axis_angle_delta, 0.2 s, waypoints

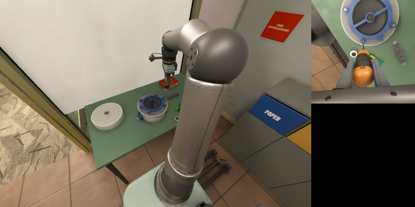R 449 -228 320, 0 0 -100, 92 -40 0, 31. Base. Camera 1 110 723, 59 -34 -73, -50 -86 0

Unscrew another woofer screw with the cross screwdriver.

position: -0.1 0.0 0.1; rotation: 0.00 0.00 -1.00 29.0; gripper: 2.1
